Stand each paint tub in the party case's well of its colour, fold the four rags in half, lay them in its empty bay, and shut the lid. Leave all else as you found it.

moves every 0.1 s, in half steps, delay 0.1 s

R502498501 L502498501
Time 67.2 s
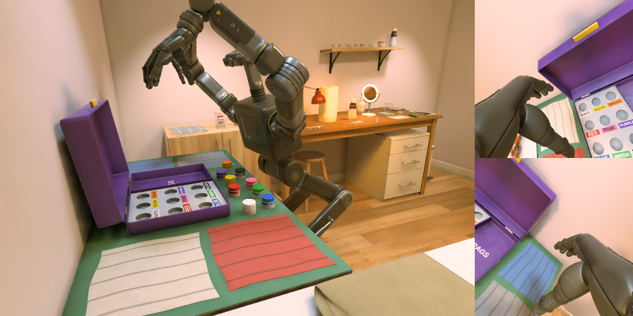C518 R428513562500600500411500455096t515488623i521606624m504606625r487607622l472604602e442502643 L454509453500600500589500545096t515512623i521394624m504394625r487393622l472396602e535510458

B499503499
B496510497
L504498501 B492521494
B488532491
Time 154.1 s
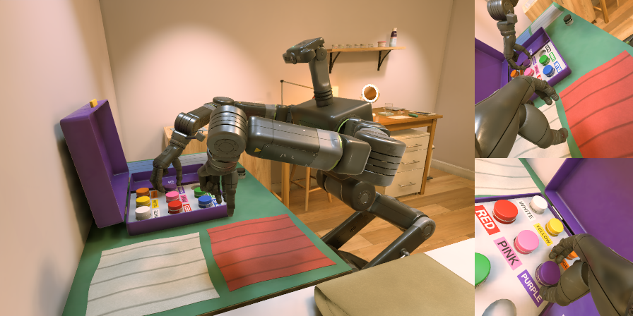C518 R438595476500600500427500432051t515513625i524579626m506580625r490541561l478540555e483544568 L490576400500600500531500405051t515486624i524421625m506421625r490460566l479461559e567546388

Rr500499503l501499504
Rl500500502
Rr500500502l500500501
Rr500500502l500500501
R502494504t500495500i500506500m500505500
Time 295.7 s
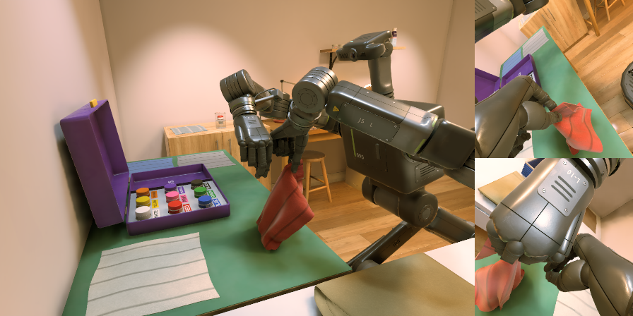C518 R512561410500600499530499405000t515541624i523549625m506550625r490541560l479540555e532533501 L532561418500600501531501405000t515458626i516445627m507455562r490457556l478458551e600541360

L492496501 B495500500
L490496500 B495500500
L490498500 B494500500
L491498498 B494500500
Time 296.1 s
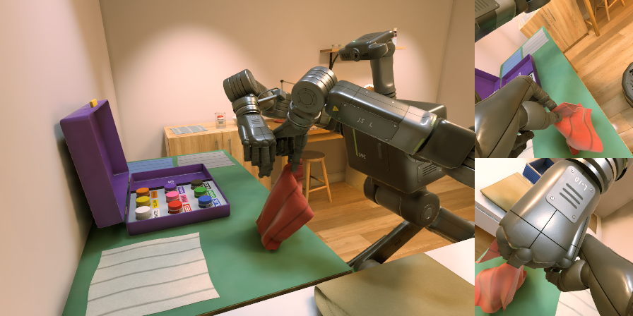C518 R514561411500600499530499405000t515541624i523549625m506550625r490541560l479540555e534533502 L532561418500600501531501405000t515458626i516445627m507455562r490457556l478458551e601541361

L493498499t502480493i504522492 B495500500
L490498500i504523491 B496500500
L488498498t502477491i504525490e493496505 B496501500
L488498498t503475490i505527489e493496505 B496501500
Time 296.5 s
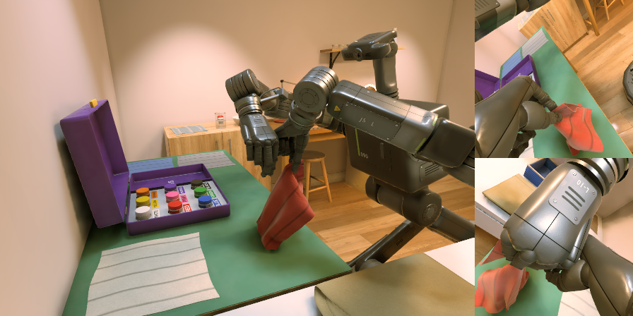C518 R515561412502600499530499405000t514541624i523549625m506550625r490541560l479540555e537533501 L533561418499600501530501405000t515459626i517445627m507455562r490457556l478458551e602540362

Lt502475490e493496505 B497500500
L493496499 B498500501
L490498500 B498500500
hold
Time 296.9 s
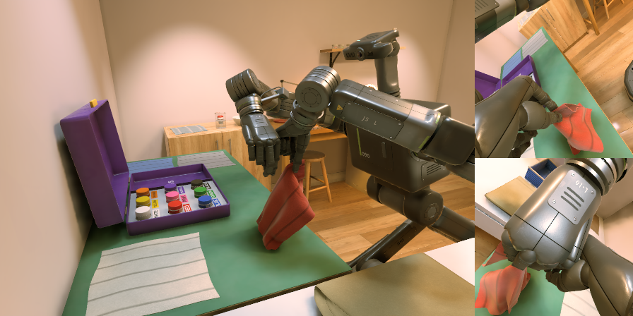C518 R516561412503600499530499405000t514541624i523549625m506550625r490541560l479540555e538534501 L533561418497600500529501404000t515459626i516445626m507455562r490457556l478458551e603540363

hold
L494496498
hold
hold
hold
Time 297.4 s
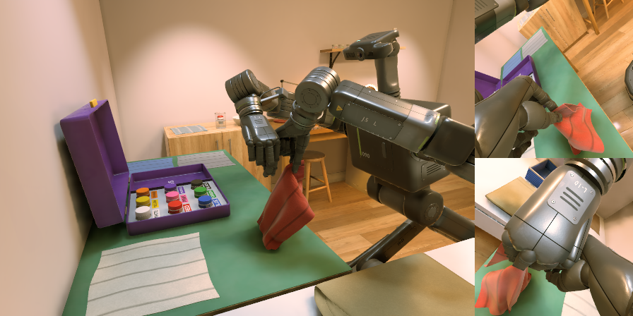C518 R516561412504600500531499405000t514541624i523549625m506550625r490541560l479540555e538534501 L533561418497600500529501404000t515459626i516445626m507455562r490457556l478458551e603540363

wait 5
R509502502t501500499i500502500m500502500r500500501l500500501 L502504501
R510510503t501487501i502514502m501514501r500500502l500500502 L512512505
R509520505t501473501i503529502m501526502r500498503l500499504 L526522509
R505526507t501471501i501531500m500527500r500498503 L537530512
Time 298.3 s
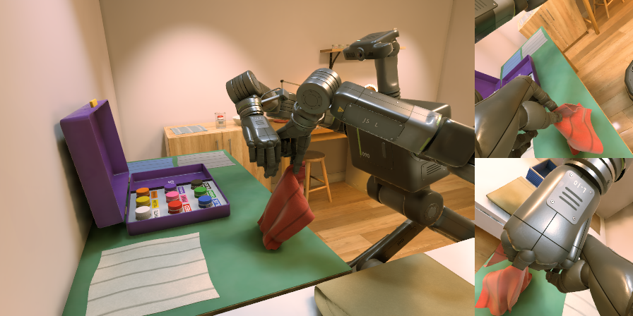C518 R517563412503600500531499405006t515535624i524556626m507557626r490541562l478540556e537535503 L535563419497600501530501405000t515459626i516445626m507455562r490457556l478458551e605541361

R502530510t500476499i499519499m499520499r500499503l501499503 L544534516t502478492i504523491
R502530510t500489499i498512498m499513499l500500501 L544536516t501484495i503517494
R502530507i499505499l500500501 L544538516t501486496i502515495
R503528505r500501501 L543538517i502515495
